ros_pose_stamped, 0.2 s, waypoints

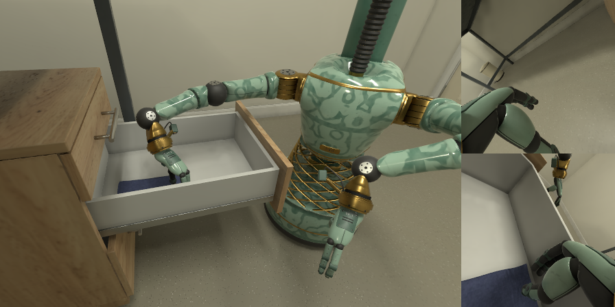R 455 -332 362, 9 0 -100, 23 97 2, 24, tips 13 21 105, 17 56 106, 4 58 105. L 435 63 346, 0 0 -100, -100 0 0, 81, tips 13 10 103, 18 -89 104, 3 -89 105. Camera 804 -10 820, -73 -36 -59, -47 88 4
right_pose: {position: {x: 0.4554, y: -0.3318, z: 0.3615}, orientation: {x: 0.114, y: 0.993, z: 0.004, w: 0.044}}
right_gripper: {position: 0.0240}
right_thumb: {thumb_x: 0.0129, thumb_y: 0.0206, thumb_z: 0.1047}
right_index: {index_x: 0.0175, index_y: 0.0565, index_z: 0.1058}
right_middle: {middle_x: 0.0038, middle_y: 0.0579, middle_z: 0.1054}
left_pose: {position: {x: 0.4350, y: 0.0634, z: 0.3460}, orientation: {x: 0.707, y: -0.707, z: -0.001, w: 0.000}}
left_gripper: {position: 0.0806}
left_thumb: {thumb_x: 0.0127, thumb_y: 0.0103, thumb_z: 0.1033}
left_index: {index_x: 0.0178, index_y: -0.0890, index_z: 0.1043}
left_middle: {middle_x: 0.0035, middle_y: -0.0895, middle_z: 0.1053}

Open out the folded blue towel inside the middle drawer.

right_pose: {position: {x: 0.4553, y: -0.3318, z: 0.3615}, orientation: {x: 0.114, y: 0.993, z: 0.005, w: 0.044}}
right_gripper: {position: 0.0285}
right_thumb: {thumb_x: 0.0129, thumb_y: 0.0185, thumb_z: 0.1047}
right_index: {index_x: 0.0174, index_y: 0.0597, index_z: 0.1058}
right_middle: {middle_x: 0.0038, middle_y: 0.0594, middle_z: 0.1054}
left_pose: {position: {x: 0.4351, y: 0.0633, z: 0.3456}, orientation: {x: 0.707, y: -0.707, z: -0.002, w: 0.000}}
